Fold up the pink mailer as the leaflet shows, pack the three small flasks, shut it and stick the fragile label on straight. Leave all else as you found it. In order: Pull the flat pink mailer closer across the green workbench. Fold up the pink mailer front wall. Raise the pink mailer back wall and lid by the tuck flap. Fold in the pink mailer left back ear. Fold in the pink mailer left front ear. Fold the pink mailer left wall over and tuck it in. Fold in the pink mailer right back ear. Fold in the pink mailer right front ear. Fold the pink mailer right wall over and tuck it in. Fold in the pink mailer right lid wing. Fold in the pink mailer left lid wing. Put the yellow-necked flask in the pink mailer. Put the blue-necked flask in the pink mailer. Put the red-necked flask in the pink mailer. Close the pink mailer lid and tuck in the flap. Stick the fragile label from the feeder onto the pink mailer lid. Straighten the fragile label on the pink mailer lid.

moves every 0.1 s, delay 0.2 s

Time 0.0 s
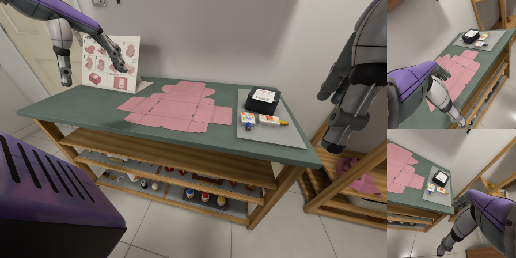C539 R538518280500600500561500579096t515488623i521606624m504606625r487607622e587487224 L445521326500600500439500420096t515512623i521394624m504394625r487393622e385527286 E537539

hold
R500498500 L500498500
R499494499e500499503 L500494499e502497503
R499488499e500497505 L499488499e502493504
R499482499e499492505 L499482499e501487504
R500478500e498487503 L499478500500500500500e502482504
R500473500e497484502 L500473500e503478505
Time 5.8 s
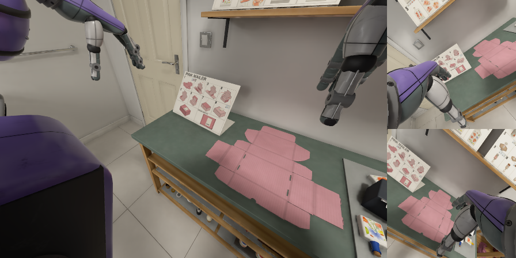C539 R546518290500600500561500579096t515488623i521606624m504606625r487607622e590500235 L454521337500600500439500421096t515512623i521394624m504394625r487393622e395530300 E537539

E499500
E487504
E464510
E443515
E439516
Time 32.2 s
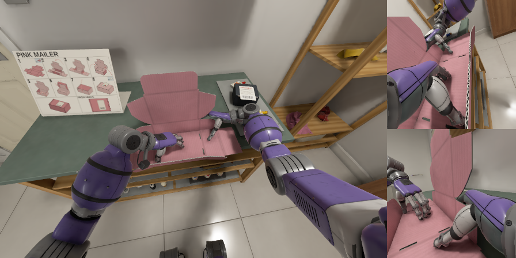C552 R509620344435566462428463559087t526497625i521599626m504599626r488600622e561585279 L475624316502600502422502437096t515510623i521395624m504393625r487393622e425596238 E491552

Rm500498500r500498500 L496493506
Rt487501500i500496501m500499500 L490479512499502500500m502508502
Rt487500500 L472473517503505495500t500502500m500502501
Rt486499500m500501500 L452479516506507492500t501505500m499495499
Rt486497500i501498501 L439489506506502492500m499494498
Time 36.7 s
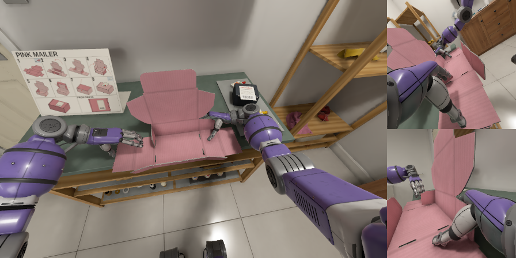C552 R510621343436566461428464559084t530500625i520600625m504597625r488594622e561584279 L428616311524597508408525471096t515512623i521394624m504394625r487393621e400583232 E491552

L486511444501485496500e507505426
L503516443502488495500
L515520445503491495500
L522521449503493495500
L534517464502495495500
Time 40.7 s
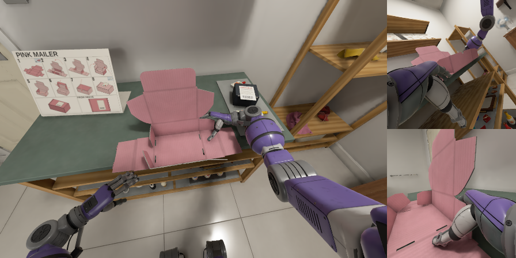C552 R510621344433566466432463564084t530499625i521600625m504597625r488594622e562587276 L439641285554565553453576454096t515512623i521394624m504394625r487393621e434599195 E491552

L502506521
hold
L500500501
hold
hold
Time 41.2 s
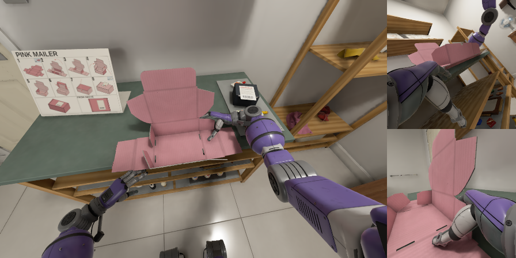C552 R510621344433566466432463564084t530499625i521600625m504597625r488594622e562587275 L442646292555564554454577455096t515512623i521394624m504394625r487393621e433600203 E491552

R499508498502502500500 L500491499492497494500
R500508498502505500500 L500479497482493486500
L498470498475490480500
R500507498503502501500 L495468500474489477500
L493467503475489476500
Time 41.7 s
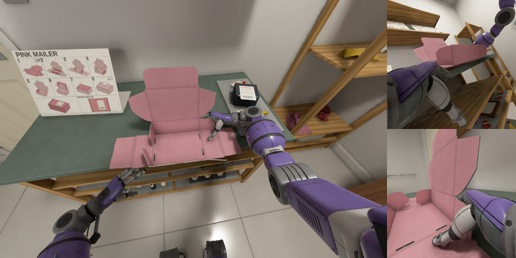C552 R511621344432566469435464566083t530500625i521599625m504597625r488594622e563588273 L442638291561565545470571436096t515512623i521394624m505394626r487393621e433599196 E491552

R500507498 L491465503476490476500m499498499
L490461503477491475500m499497499r498495499
L491460502478491474500m500495499
L495465502488492475500e492493490
L500473502502494478500m501500500r500496499
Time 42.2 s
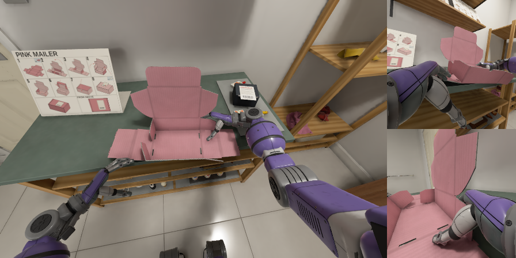C552 R511621344431566470435463567082t531502625i520600625m504597625r488594622e563589273 L438620291580552531508541409096t515512623i521394624m504393625r487396622e426594188 E491552

L506483502517495482500m500501500r500499500
L511491502527495487500e540517515
L517495503532495489500r500501500e533514520
L520497504533494489500e530513527
L527496505531494487500e537512531
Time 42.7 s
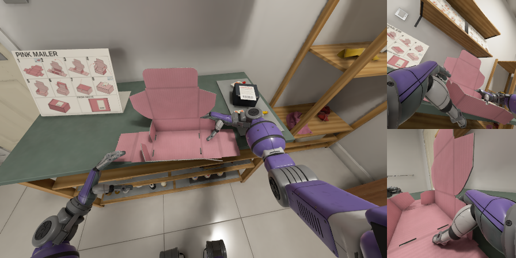C552 R510621344431566470435463566082t531502625i520600625m504597625r488594622e563589273 L442609293587515547530559425096t515512623i521394624m504393625r487393622e438598191 E491552

L536495506526494486500e539510530
R500507498502500500500 L534492516512498490500e520505519
L522491530496503495500e498502511
L510491538486509502500
L506492540484513508500
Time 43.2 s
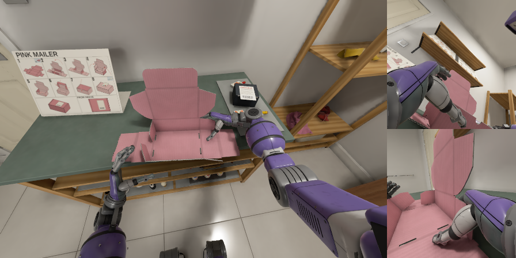C552 R510621344431566470435463567082t531501625i520600625m504597625r488594622e562589273 L456605300584483552547572448096t515512623i521394624m504393625r487393622e450603203 E491552

L503494528489510508500
L500498513495505505500
hold
hold
L500500501
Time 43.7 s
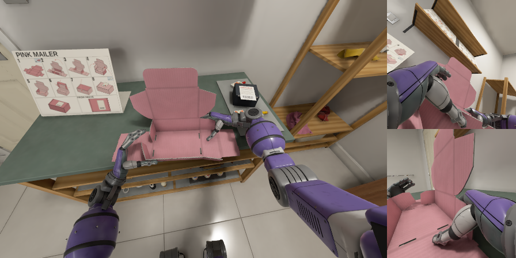C552 R510621344431566470435463567082t531501625i520600625m504597625r488594622e563589273 L458603310591498542532566433096t515512623i521394624m504393625r487393622e440603209 E491552

hold
L496500498499500501500
L484499490496499504500
L473498485492498510500
L469496490486498518500
L470495498481497525500e438474474
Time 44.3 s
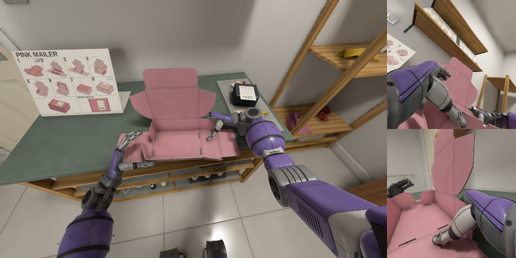C552 R510621344431566470435463567082t531501625i520600625m504597625r488594622e562589273 L452603307590507543529564429096t515512623i521394624m504393625r487393622e435601203 E491552

L470494502478496528500e424461479
L472494503478496529500e416447489
L476495506480496527500e420440504
L479498509482497524500e430436518
L484501515484497522500e448447530
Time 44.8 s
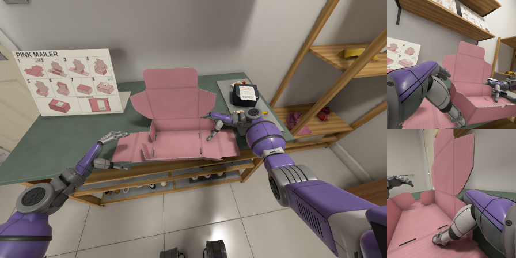C552 R510621344431566470435463567082t531501625i520600625m504597625r488594622e563589273 L437602308572560535507544410096t515512623i521394624m504393625r487393622e398580196 E491552

L488505521485497521500e474474535
L489510526484496522500
L489514534482496524500
L489518540480495527500
L490519545479495529500
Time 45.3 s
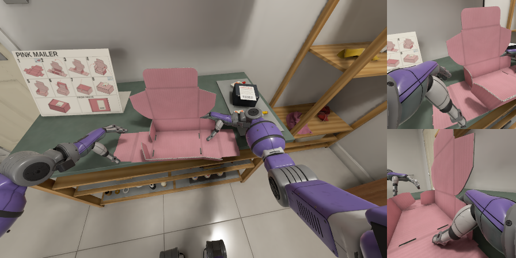C552 R510621344431566470435463567082t531501625i520600625m504597625r488594622e563589273 L430607318540590516499517402096t515512623i521394624m504393625r487393622e386570216 E491552

L491518543480496528500
L494517534484497522500
L497518521490498514500
L499520510495499508500
L500520503
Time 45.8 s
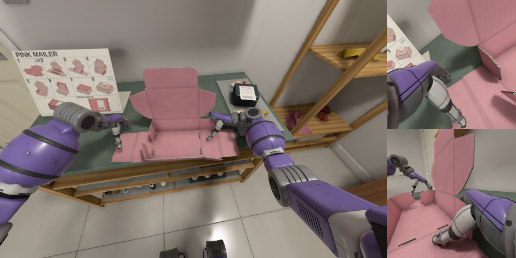C552 R510621344431566470435463567082t531501625i520600625m504597625r488594622e562589273 L424617335500599488505488401096t515512623i521394624m504393625r487393622e398575247 E491552

L501513494
L501506488
R500507497502499500500 L501502484500499500500
R499507497502497500500 L502502484499497499500m500502501
R499507497502496500500 L502501483499496499500
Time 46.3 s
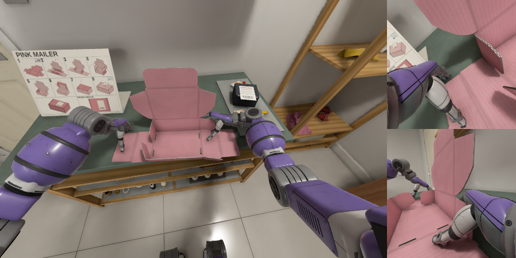C552 R510621344431566469435463566082t531502625i520600625m504597625r488594622e563588273 L424622332497599487506487401096t515512623i521394624m504392625r487393622e399576245 E491552

R498506497502495500500 L502502483499496500500i500501501m501503501
R498506497502495500500 L502502482499496500500m501504501
R499506497502496500500 L502502482499495500500
R499506497502496500500 L502502482499495499500m500504501
R499506497502496500500 L502500483499496499500m500504501
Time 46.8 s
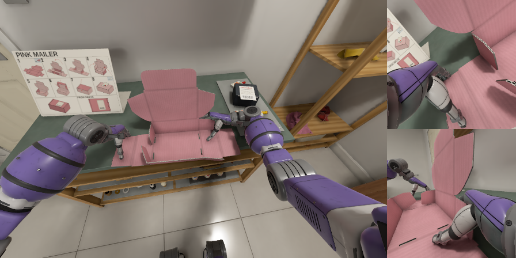C552 R510621343433566464431463562082t531501625i520600625m504597625r488594622e561586277 L425622323498599487514488402096t515512623i521394624m504393625r487393622e396577238 E491552

R499506498 L500487485501500499500i499501500
L498476486504505499500
L497480475512512498500m500500499
L499492461518518497500i500499500m500498499
R500507498 L501500457519519497500e470455437
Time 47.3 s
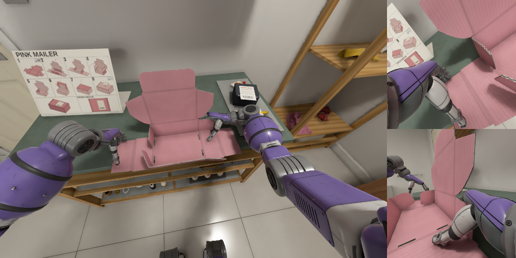C552 R509621343435565462428463559083t531501625i520600625m504597625r488594622e561585278 L425615315500600496509496400096t515512623i520395624m504396626r487393622e389573227 E491552

R500508498 L502501463516517498500
R500510498 L502501469514515498500
R500510498 L503502471514514497500
L505505471515513496500
L505507471516513495500
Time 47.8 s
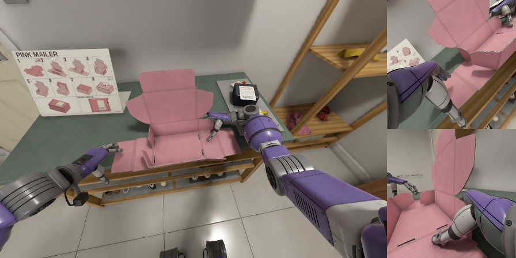C552 R510622343435565462428463559082t533501625i521600625m504597625r488594622e561585279 L425615297507597525480525405096t515512623i521394624m504394625r487393622e379552202 E491552

L503510470517513495500
L505516468521513493500
L509524466526512489500
L513532469529511487500
L515537478529510486500
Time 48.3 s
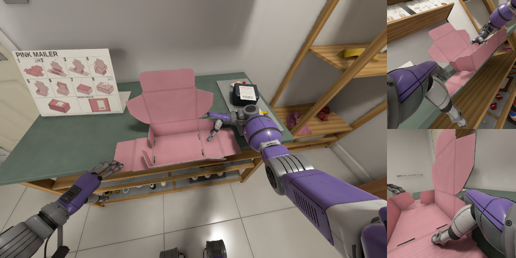C552 R510622343435566462428463559082t533501625i521600625m504597625r488594622e561585279 L429621282527581553466559427096t515512623i521394624m504394625r487393622e391559179 E491552

L517542496526506486500
L518545511522503487500
L519545520519501489500
L517539522515501491500
L515532519512501492500
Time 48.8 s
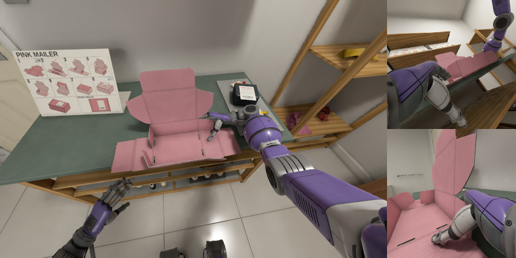C552 R510622343435566462428463559082t533501625i521600625m504597625r488594622e561585279 L438640280548542577477591464096t515512623i521394624m504394625r487393622e414588188 E491552

L508517512506500496500
hold
hold
hold
hold
